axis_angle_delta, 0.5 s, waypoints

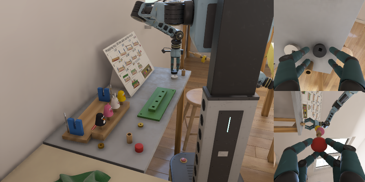R 239 -182 90, 51 83 23, -17 -17 97, 28, tips 19 -23 130, 19 21 130, -19 5 130, -19 -4 131. L 432 175 44, 0 0 -100, 99 -10 0, 49, tips 19 33 131, 19 -33 131, -19 -33 131, -19 33 131. Base. Camera -1001 363 631, 88 4 -47, 3 -100 -3

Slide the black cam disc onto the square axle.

right position: 0.0 0.0 0.0; rotation: 0.37 0.13 0.92 0.4; gripper: 1.3; thumb: -0.1 3.3 -1.7; index: 0.8 -4.8 -3.9; middle: 0.0 -4.3 -4.4; ring: 0.0 4.4 -4.7
left position: 0.1 0.0 -2.8; rotation: -0.40 0.22 0.89 0.8; gripper: 2.3; thumb: 0.0 -1.3 0.0; index: 0.0 1.4 0.0; middle: 0.0 1.3 0.0; ring: 0.0 -1.3 0.0
base: 0.0 0.0 0.0
